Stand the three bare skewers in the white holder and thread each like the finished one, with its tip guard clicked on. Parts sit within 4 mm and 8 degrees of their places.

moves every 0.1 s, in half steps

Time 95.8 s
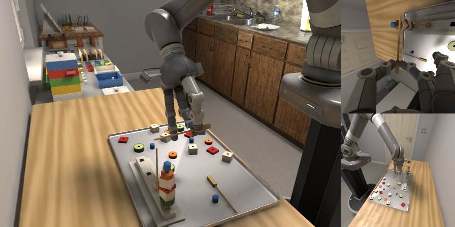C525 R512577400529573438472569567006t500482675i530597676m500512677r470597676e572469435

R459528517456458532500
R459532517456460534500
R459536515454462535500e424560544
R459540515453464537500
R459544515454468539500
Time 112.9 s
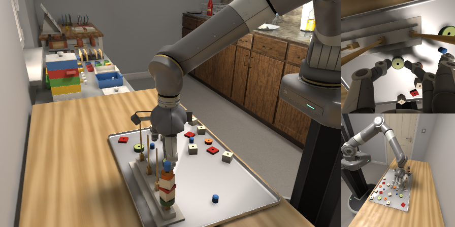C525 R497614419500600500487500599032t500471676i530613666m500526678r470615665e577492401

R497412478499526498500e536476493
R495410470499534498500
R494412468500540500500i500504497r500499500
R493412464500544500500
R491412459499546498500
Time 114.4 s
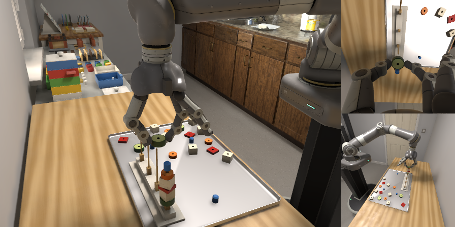C525 R492578388500600500593500538031t500471675i530615665m500526678r470611667e590502387

hold
hold
R495514512
R492526523
R493530519
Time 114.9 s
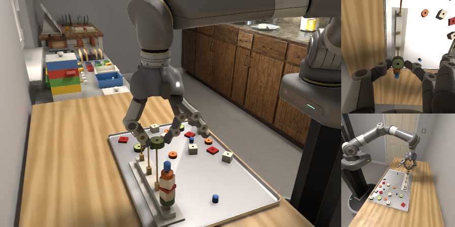C525 R491582391500600500592500538031t500471675i530615665m500526678r470611667e589503387

R498528507
R500534500
R500548500
R499566502
R500576500
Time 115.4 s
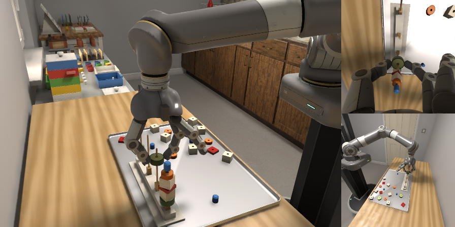C525 R491596391500600500592500538031t500471675i530615665m500526678r470611667e588509384

R500578500
R501570502t500502500i500501499m500496499
R501550502t500501500m500499500
R500526500t500499500i500501500m500501500e500524492
R502510499t500498500m500502500e503512495
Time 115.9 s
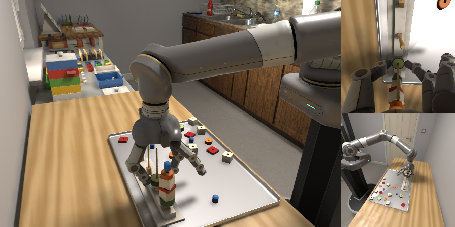C525 R491610391500600500592500538033t500470676i530614666m500527678r470611667e586518382

Rt500496500m500503500
Ri500501500m500503500
Rt500498500i500503498m500504500r500505497
R500494500i500506495r500509494
R500472500i500507494r500510493
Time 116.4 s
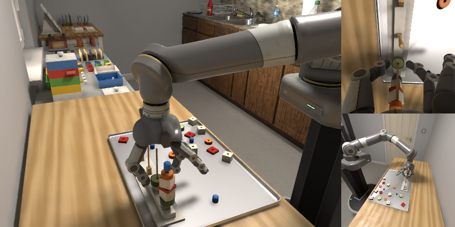C525 R491609391500600500592500538041t500467676i530619662m500531678r470618663e586518381

R498444501t500499500i500506495r500508494
R500420500i500504496
R499408504i500502498r500502498
R498410521r500502498
R496420541r500503497
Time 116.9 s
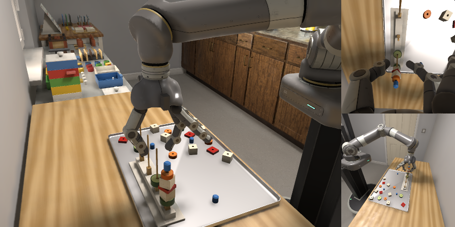C525 R490586394500600499592501538042t500466676i530624657m500532678r470622659e588506386

R495444566502498499500
R493466588502496499500t500503500m500496500r500503497e484470524
R494482596499496498500i500499501m500495499r500501499
R492490597i500501500m500497500r500503498
R492496597500498500500t500503500i500499501m500496499r500502498
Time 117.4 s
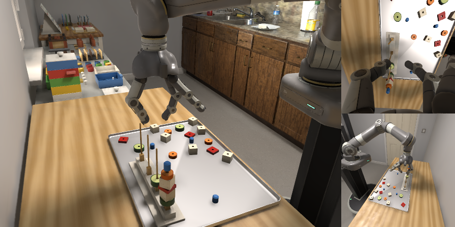C525 R488579419500600499591500541036t500469676i530625657m500528678r470623659e584496393

R493504599502496499500t500501500i500500499m500500501r500503497
R492514597502496499500m500501500
R493524592500496500500i500504496m500501500
R494536590i500505496
R493544586502498501500
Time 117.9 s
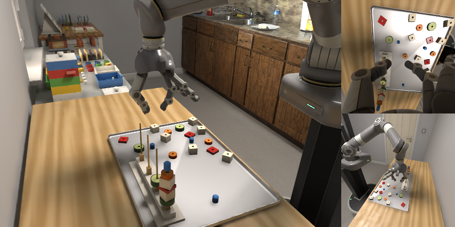C525 R487585445500600499590500544034t500470676i530623659m500528678r470625657e574493402

R494552581
R494558577500498500500e454526520
R496562576500496500500
R494562575
R495560573501498502500
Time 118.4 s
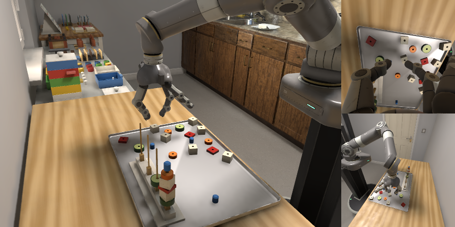C525 R485602467501600500589500547034t500470676i530625657m500528678r470625657e560500409

R495558573501498502500
R496548562
R497536545
R499520523
hold
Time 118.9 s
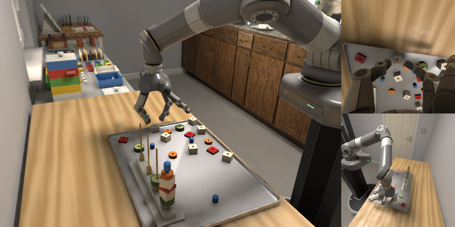C525 R484612479500600500588500547034t500470676i530625657m500528678r470625657e550506417

hold
R499498498500498500500
hold
hold
R500518500
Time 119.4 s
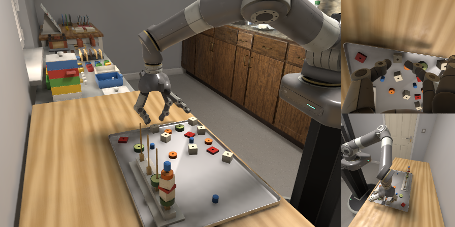C525 R484613479500600500588500548034t500470676i530625657m500528678r470625657e551505417

R500534500
R500534500
R500526500t500504500m500496500
R500518500m500495500
R500514500t500505500
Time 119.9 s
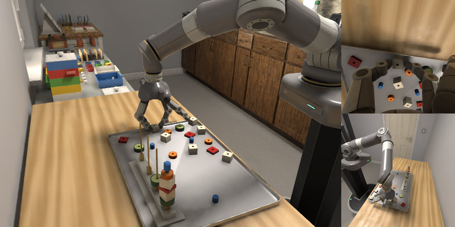C525 R484620479500600500588500548028t500473676i530625657m500524678r470625657e548510417

R500508500t500505500m500495500
Rt500505500m500495500
Rt500501500m500499500
Rt500502499i500497503m500495498r500495504
R502496499i500494505r500493506
R501474498t500504499i500493506m500494498r500493506
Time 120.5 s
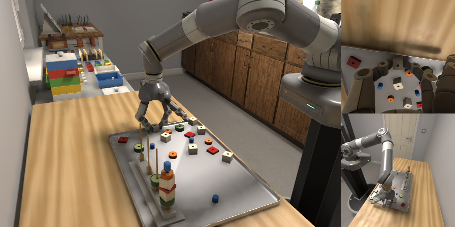C525 R484620479500600500588500548023t500475676i530621660m500521678r470620661e548510417

R500446494i500494505r500492506
R503430474500502500500i500494505r500492506e531468480
R504426451r500493505
R505428436500502500500i500498502r500494504
R506432431
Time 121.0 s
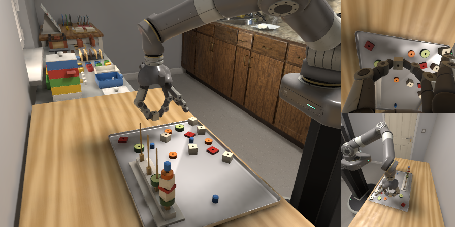C525 R485601467499600500588501547022t500476676i530614666m500521678r470609669e558501411

R505436429499502498500
R505438427499502498500
R506440425499502498500
R508440422500504500500
R507448420
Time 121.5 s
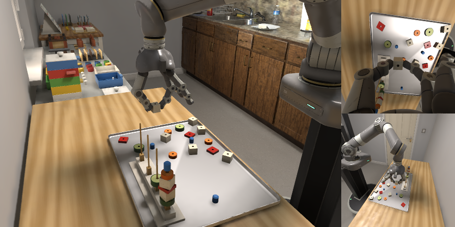C525 R487583446499600500590501544022t500476676i530613667m500521678r470608669e572493403

R506454417499502498500
R507462412499504498500
R508470410
R509480405499502498500
R507488406500504500500e529518470
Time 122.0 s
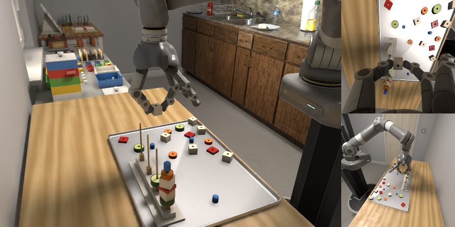C525 R489575421500600501591500541021t500476676i530613667m500521678r470608669e583493397

R506496404e526524469
R508502403498502501500
R509508405498504499500
R508512410
R508512422500502500500
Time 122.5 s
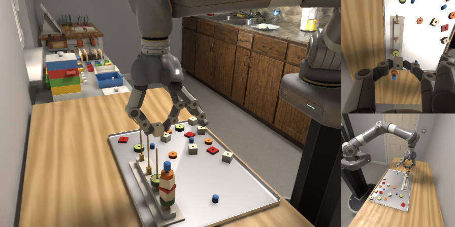C525 R491576395500600500592500539021t500476676i530613667m500521678r470608669e589499389

R506508444
R503504470
hold
hold
hold
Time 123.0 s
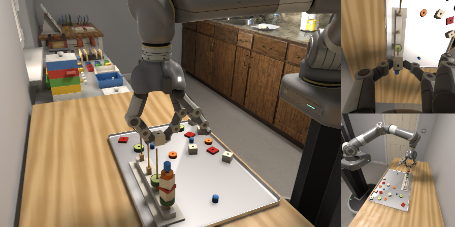C525 R492577389500600501592500538021t500476676i530613667m500521678r470608669e590502387

R495512510498500501500
R492526515
R493530512
R499526504
R502530501
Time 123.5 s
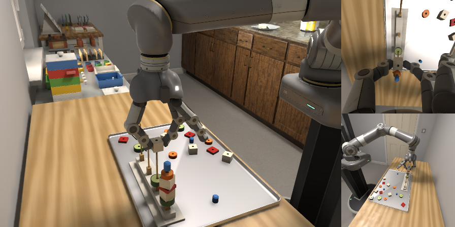C525 R491584391500600500592500538021t500476676i530613667m500521678r470608669e589504386

R500540500
R498556501
R500568500
R502570499e495544483
R500562500m500497499
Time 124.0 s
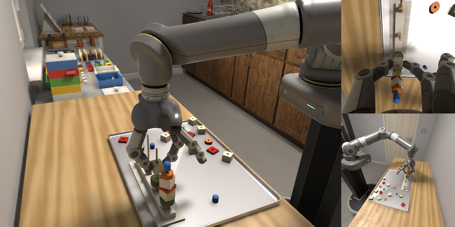C525 R491601391500600500592500538021t500476676i530613667m500521678r470608669e587513383

R501542502t500501500i500501500m500499500
R501522502t500499500m500501500
R500508500t500498500m500502500
Rt500496500i500499501m500503500
Rt500496500i500500501m500503500
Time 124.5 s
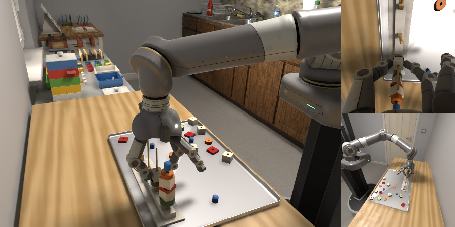C525 R490606391500600500592500538027t500473676i530613667m500524678r470608669e587516382

R501500502i500502499r500503498
R501496502t500497500i500506495m500504500r500509494
R500470500t500496500i500507495m500504500r500512491
R500440500t500497500i500508493r500511492
R500416500i500506494r500508494
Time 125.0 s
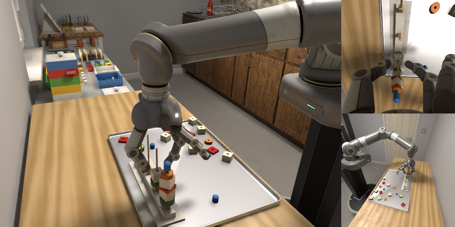C525 R491597391500600500592501538037t500469676i530620662m500529678r470622660e588512383

R501406504i500505496
R510406512499498498500r500502498
R522420525499496498500
R539470546500492500500i500504496
R551520564502490499500r500503497
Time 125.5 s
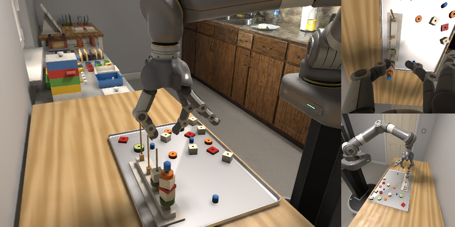C525 R497580399499600499591501542037t500468676i530622660m500529678r470622659e593498388

R555544571502488499500i500504497e534488496
R555550571500488500500i500505496e528492496
R557552568499488498500i500503497
R557552568502488499500
R555552569502490499500
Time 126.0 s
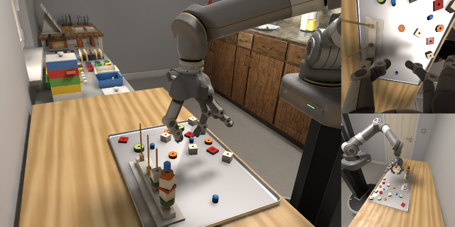C525 R513594419499600499585501553037t500468676i530623659m500529678r470622659e601494387

R557550568502490499500i500503498
R555550569502488499500
R555550569500488500500i500502498
R555550569500490500500
R553548565502490499500
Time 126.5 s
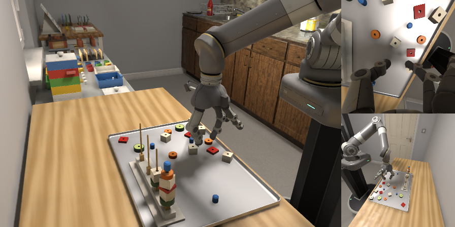C525 R528608438499600499579501562037t500468676i530625656m500529678r470622659e600491390

R546540555502490499500
R534530542502492499500
R517514522
R506504506
hold
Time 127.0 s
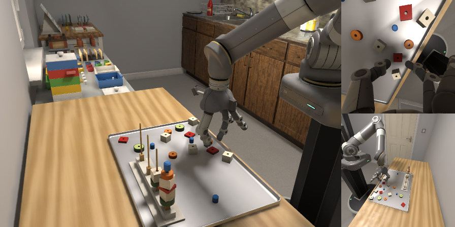C525 R535614445499600500576501565037t500468676i530625656m500529678r470622659e597490392

hold
R498518501500498500500
R500534500
R500534500500498500500
R500526500t500505500m500496500r500502498
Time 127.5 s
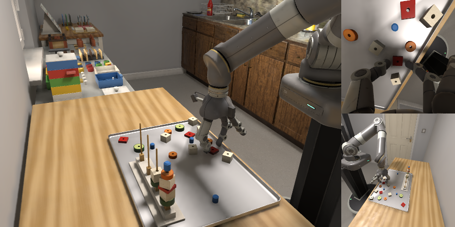C525 R534620446500600500575500567037t500469676i530625656m500529678r470622659e594493391

R500518500m500495500
R500514500t500505500m500495500
R500508500t500505500m500495500r500503497
Rt500505500m500495500
Rt500505500m500495500
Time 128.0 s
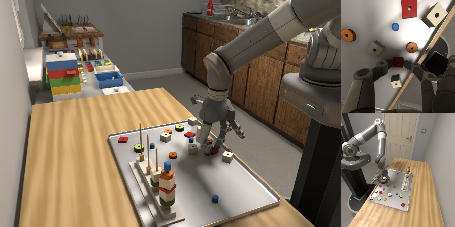C525 R534622445499600499575501567026t500474676i530625656m500523678r470621661e592495390

Rt500501500m500499500
Rt500502499i500497503m500498499r500502498
R502504501t500503499i500495504m500497499r500501499
R502502501r500501499
R501498502i500497502
Ri500497502r500502498
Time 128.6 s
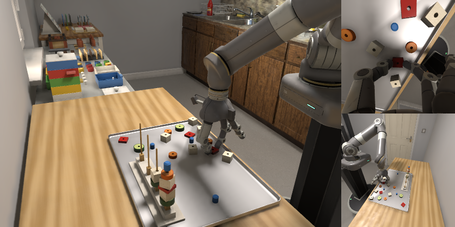C525 R534622445499600499575501567025t500474676i530620661m500523678r470618663e592495390

R500494500
R500486500
R499466496
R493448490e531476505
R479440471500504500500e535484500
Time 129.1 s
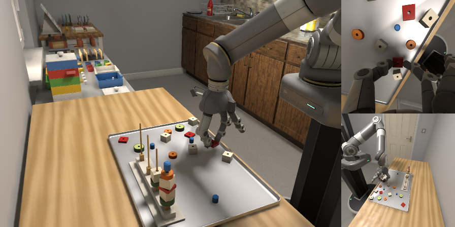C525 R533613444499600500575501566025t500475676i530618662m500523678r470617664e597491391

R461442449500510500500e534494494
R452448437500512500500e524504490
R448452432499512498500e515512487
R447454430499512498500
R447456430500512500500
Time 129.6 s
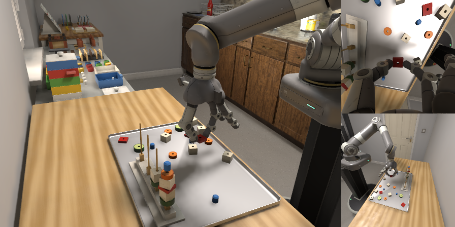C525 R519598426500600500582500557025t500475676i530618662m500523678r470617664e603492389

R448456432498510501500
R448456432498510501500
R448456432498512501500
R449456430498512501500
R450456432500512500500
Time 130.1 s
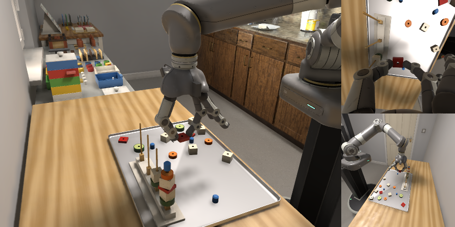C525 R505586406500600500588500547025t500475676i530618662m500523678r470617664e600496387

R448454434500512500500
R448456434499512502500
R451460436499510502500
R461482449498508501500
R473504466498506501500
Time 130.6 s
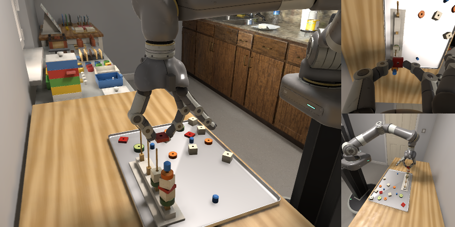C525 R492577390500600500592500538025t500475676i530618662m500523678r470617664e592500387

R486508483
hold
hold
R501500502
R499504502
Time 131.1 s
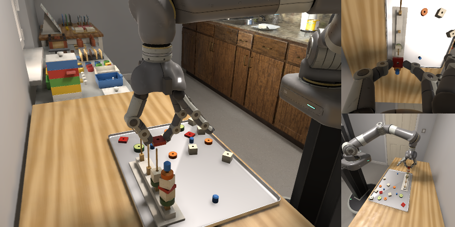C525 R491578389499600500593501538025t500475676i530618662m500523678r470617664e591502387

R497514511
R495526518
R496530514
R497528505
R500534500
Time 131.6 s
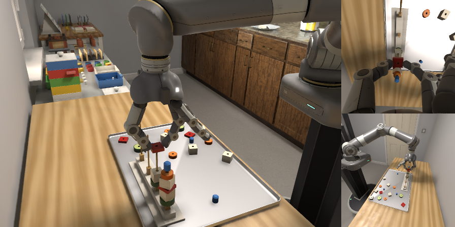C525 R490585391499600500593501538025t500475676i530618662m500523678r470617664e589504386

R500546500
R500560500
R500564500t500501500i500499501r500503498
R500548500i500500501m500499500r500501499
R501526502t500499500i500501500m500501500r500499500e500520492
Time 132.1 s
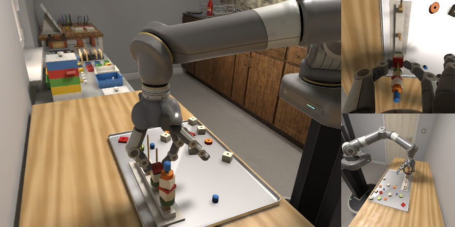C525 R490599391499600500593501538025t500474676i530619662m500523678r470617663e588512383

R501510502t500498500i500500499m500502500r500499501
Rt500496500i500502498m500504500
Rt500496500i500502498m500504500
Ri500505496r500502498
R500494500i500508493m500502500r500505496
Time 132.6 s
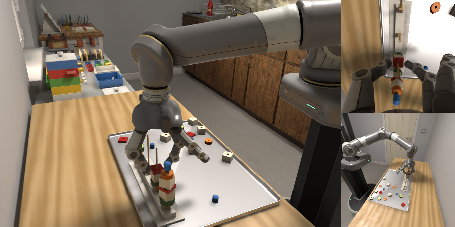C525 R490600391499600500593501538034t500470676i530617664m500527678r470617664e588513383

R500468500i500508493r500506495
R502440501i500505496r500505496
R508420512500502500500i500505496r500505496
R515422529499504498500i500504496
R528462556499508498500i500502498
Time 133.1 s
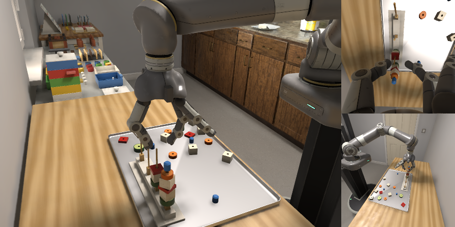C525 R493583396499600499593501535035t500470676i530622659m500528678r470622659e591503386

R539510578500512500500i500503497r500503497
R543536585500514500500
R544542583501514498500
R543542585501514498500e506508494
R543544585502514499500
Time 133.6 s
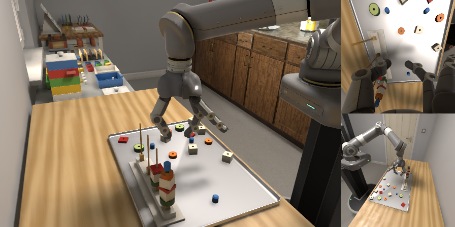C525 R505593420499600499597501523035t500470676i530622659m500528678r470622659e595501385

R544544583502514499500
R542544583502512499500
R542546583502512499500
R541548578501512498500
R527552553501510498500
